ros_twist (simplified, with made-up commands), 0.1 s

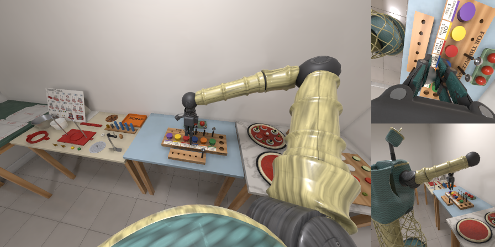R 622 -282 179, 0 0 -100, 82 -58 -1, 18. Base. Head -24 41. Camera 128 -35 740, 69 -31 -66, -41 -91 0

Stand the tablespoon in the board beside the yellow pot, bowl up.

twist: {linear: {x: 0.235, y: 0.007, z: 0.010}, angular: {x: 0.00, y: 0.00, z: 0.00}}
gripper: {position: 0.007}
cmd_vel: {linear: {x: 0.000, y: 0.000}, angular: {z: 0.00}}
head: {pan: 0.00, tilt: 0.00}
